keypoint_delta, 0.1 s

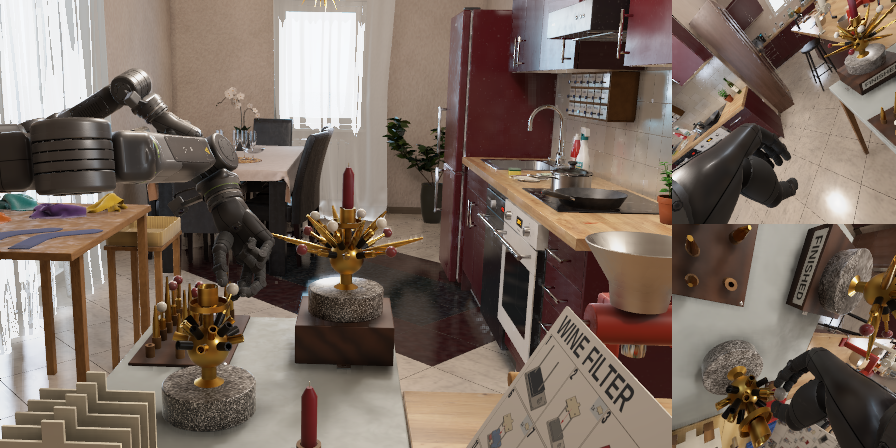R -151 309 1022, -5 52 -85, 69 63 35, 17, tips 15 28 124, 24 60 126, 6 62 125, -10 43 56, -22 41 52. L -332 208 1577, 9 100 1, -99 9 -9, 26, tips 15 -26 125, 21 -67 125, 4 -67 125, -12 -67 122, -28 -70 109. Base. Camera 1391, 0 20 98, 100 -2 0

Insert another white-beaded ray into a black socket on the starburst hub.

R499492515493493495508507503t500497500i499509500m500506500r500497504l500500503 L500500500504499500495500499t500500500i500500499m499500500r500500500l500500500 B500500500
